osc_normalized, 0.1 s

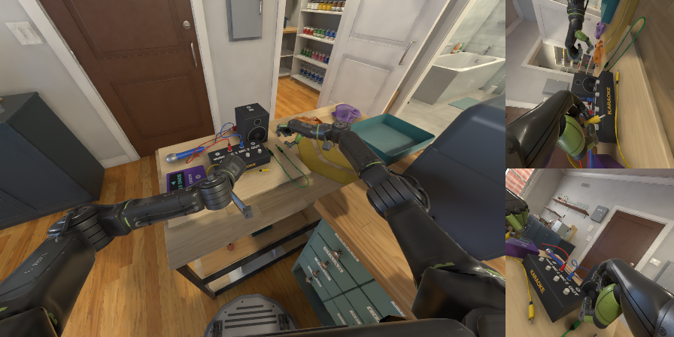R 676 -172 151, 26 58 -77, 41 65 64, 16, tips 17 25 106, 17 69 108, 6 43 74, -10 40 66, -21 39 60. L 524 39 128, 58 31 -75, -70 67 -26, 1, tips 18 -35 106, 19 -55 108, 6 -45 62, -10 -44 56, -22 -42 51. Base. Camera 105 -8 577, 70 -6 -72, -8 -100 0

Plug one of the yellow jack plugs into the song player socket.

[0.000, 0.000, 0.000, 0.000, 0.000, 0.000, 0.67, 0.000, 0.000, 0.000, 0.000, 0.000, 0.000, 0.000, 0.000, 0.000, 0.000, 0.000, 0.000, 0.000, 0.000, 0.000, -0.003, 0.066, 0.009, 0.082, -0.051, -0.056, 0.99, 0.000, 0.000, 0.000, 0.000, 0.000, 0.000, 0.000, 0.000, 0.000, 0.000, 0.000, 0.000, 0.000, 0.000, 0.000, 0.000, 0.000, 0.000]
